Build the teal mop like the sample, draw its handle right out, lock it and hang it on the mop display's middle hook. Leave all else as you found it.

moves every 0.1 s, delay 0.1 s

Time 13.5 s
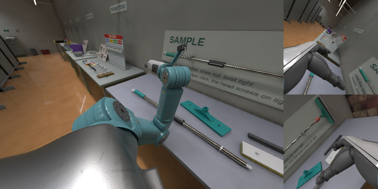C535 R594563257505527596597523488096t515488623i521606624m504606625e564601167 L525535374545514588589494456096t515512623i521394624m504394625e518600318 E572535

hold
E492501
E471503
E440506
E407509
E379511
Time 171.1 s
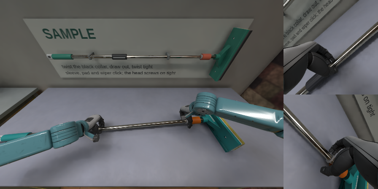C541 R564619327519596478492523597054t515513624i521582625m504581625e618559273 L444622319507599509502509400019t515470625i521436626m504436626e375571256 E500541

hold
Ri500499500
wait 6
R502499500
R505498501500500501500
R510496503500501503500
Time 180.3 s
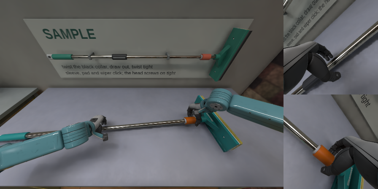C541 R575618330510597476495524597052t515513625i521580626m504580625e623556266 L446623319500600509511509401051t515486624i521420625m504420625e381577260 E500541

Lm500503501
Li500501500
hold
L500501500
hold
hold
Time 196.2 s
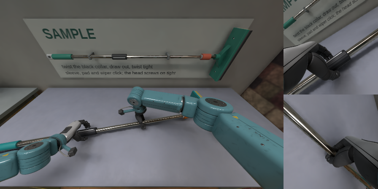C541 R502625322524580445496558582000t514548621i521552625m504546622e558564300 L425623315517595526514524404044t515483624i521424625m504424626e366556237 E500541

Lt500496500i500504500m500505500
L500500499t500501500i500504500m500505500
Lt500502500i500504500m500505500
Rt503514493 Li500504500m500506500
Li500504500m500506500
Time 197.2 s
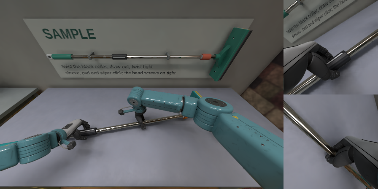C541 R501625322524580445496558582000t514548621i521552625m504546622e558564300 L425623315519597517513515402029t515482624i521436625m505440626e366555238 E500541

Lt501489499i500504499m500504499
Rt502514494 L500500499501500500500t502471492i499515494m500511496
L500500499503499501500t505456483i498525488m500516493
Rm501497499 L500500499505499501500t505456480i498528486m501516492
Rt504519490i498485493 L500499498509500501500t504465483i497528485m501513494
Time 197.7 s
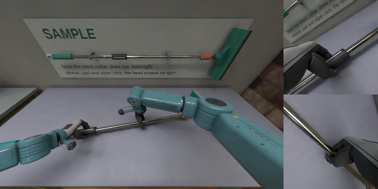C541 R501625322525580446496557582000t514549622i522550624m504546622e558564300 L425623315518597519514517402000t517462620i523445623m504451621e366556238 E500541

L500499497513500502500t502477490i496524488
Rt504519490i498484492 L500499496516500503500t502478490i497526487m499506498
Ri500481491 L501499496518500502500t502477489
L501500496519500502500t502474487i498525487m499506498
Rm500496498 L501500497518500503500
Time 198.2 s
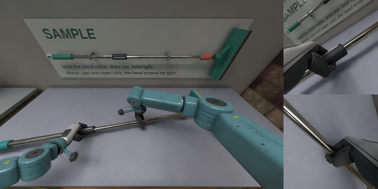C541 R501624322524581446495557582000t515549621i522552625m505546622e559564300 L425624314515589543514541410000t517459619i521449622m506458619e366560234 E500541

Rt503515492i498485493m500498499 L501500497518500503500t502473487i498525487m500506498
Rt502508496i499491496m499500501 L501500496518500502500t503473486m500506497e505516495
Rt501500499i500496499m499503502 L501500496518500502500t503472486i498526486m501507497e506517496
Rt500493501i500501500m499505503 L501500497516500502500t503471485i498527485
Ri500501500 L501501497512500502500t503470484m501507496
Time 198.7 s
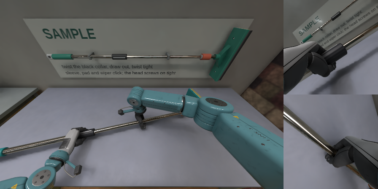C541 R501625322525580446495557582000t515547621i522552625m504546622e559564300 L425623314511572569513568427000t516459620i521451623m505461620e369569231 E500541

L501500498508500502500t503469484i497527484
Rm499506503 Li497527483m501507496
Rt499498500i500499500m499503501 L500499499t503468483
Rt500504499i500496499m500499500 Li497527483
Rt502515494i499489496m501495498
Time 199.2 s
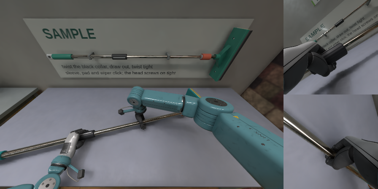C541 R501625322524580446496557582000t514541622i522553625m503552625e559564300 L425624313510565575512574434000t516459621i521452623m505462620e370572231 E500541

Rt503525489i497484492m501491496
Rt503520491i498488494m501494496
Rt502511495i498495497m501498498 Lt502475488i498521488m501505497
Rt501501500i498502501m501501500 L500498501t500491497i499507497m500502499
R501499501t500494502i498506503m500502501 L501498503499501500500t500501500i500499500m500499500
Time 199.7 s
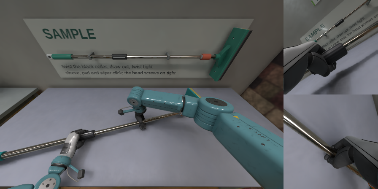C541 R501625322524580446495557582000t514548620i524548623m503550624e559564300 L425624314510565575512574434000t516460621i521452623m505462620e371572231 E500541

R501497501499500501500m500501501 L501499507498501501500i500499500
R501495500t500495501 L502499510497501501500t499501500i500499500m500498500
R501494500500500502500 L503499512496501501500t499501500i500498500m500497500
R501493499500500502500t500503499i499495498m500498499 L503499513496502501500t499499501i500501500m499494504
R500492499500500502500t501514494i498487494m501495497 L503500513496502501500t501482494i499512495m500500501
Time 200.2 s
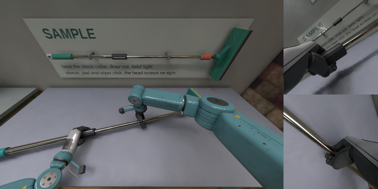C541 R502623322523580445495557582000t514542622i523555627m503551625e560563300 L426624317510568573510572431000t517462621i521449624m505460620e371572232 E500541

R500492499500500502500t503523489i497480490m501492495 L503501513496501501500t503468484i498522488m500506497
R500492499t502518492i498485493m501493497 L502500512496501501500t504465479i498525484m501510493
R501492500501500502500t501508497i499491497m501496499 L502500512496501501500t505467479i498526484
R500493501t500499500i500496499m501499500 L502501511496501501500t504473485i498523487m501507496
R499494501t501507497i497491496m501496498 L503501510497501501500t503480490i498520490m500504498
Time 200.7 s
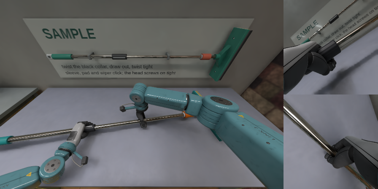C541 R502620322521581445493558582000t515548620i524553625m504550625e562563300 L427624325511573567507567426000t516455620i521449624m505461621e371573236 E500541

Rt502518491i497482491m501492495 L502501507498501501500t502485494i498518492m500502500
L501501504t502488496i498517493m500501500
Rt503518492 L500501502t502482492i498519491m500502499
Ri504479491 L500501501500500500500t503477488i497522489m500504497
L500500500t504473485i495524487m501505496
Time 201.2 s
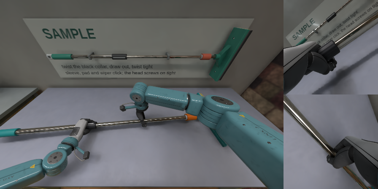C541 R502620322520581445493557582000t514548620i516555625m504549624e562562300 L428624327510575565505565424000t516455621i523450625m505460622e372574237 E500541

Ri503478490 Lt505471482i496527483m501507495
Rt503518492 Lt505472483m501506496
Rt505530482i500469483m501488493 Lt504478488i497524487m500503498
Rt507540468i496462475m501483488 Lt504482491i497521489m500502499
Rt507541467 Lt504477487i497525486m500504497
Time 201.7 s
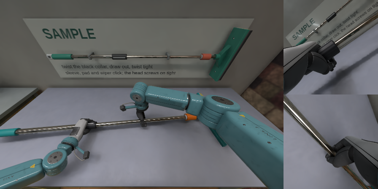C541 R502619322520581445493557582000t515550621i522554625m504549624e562562300 L428624327511575565505565424000t516454621i522449625m505461621e372573237 E500541

Ri496462475 Lt505472483i496529483m501506496
R499497500500499501500m501484490 Lt506467478i496533479m501508494
Lt507463474i496535476m501509494
Ri495462474m501485490 Lt509461469i495538473m501509493
Lt509462470m501508495
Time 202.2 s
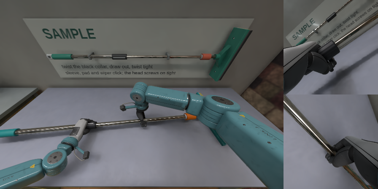C541 R502619322520581445493558581000t515551620i522554625m504547623e562562300 L428624327511575565505565424000t515452620i522450625m505464618e372573237 E500541

R499494500 L500497500m501507495
R499490500 L500493500t510463471i495537473
R499483501 L500486500
R499477502 L500481501
R499470508 L500477507500501501500
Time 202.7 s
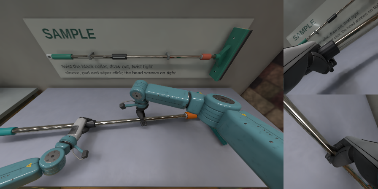C541 R502615322520581444493558581000t515551620i522553625m504547623e562561300 L428620327511575565505565424000t514451619i522451625m505465618e371571237 E500541

R499469514 L500476514500502502500
R499470524 L500476523501504504500i495537472
R499473531 L501476530501505504500t511463471
R499473535 L501477535501505505500
R499473536 L501477536501506505500i495538472e503497520
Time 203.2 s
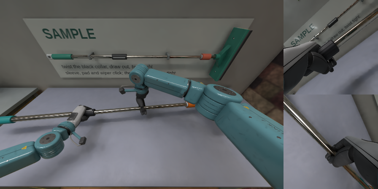C541 R502602333520580444494558581000t515551620i522553625m504547623e558553302 L428607338511576564498565424000t514451619i522451625m505465618e369567241 E500541

R499474535e476475500 L500478534501506505500
R499476533t506539468i495463475m501486491e473473498 L500479531501506505500
R500481525e476479497 L501485523501505504500
R499486517e482487496 L501490515501504503500i495539471
R499492508e492494497 L501497506t511463471
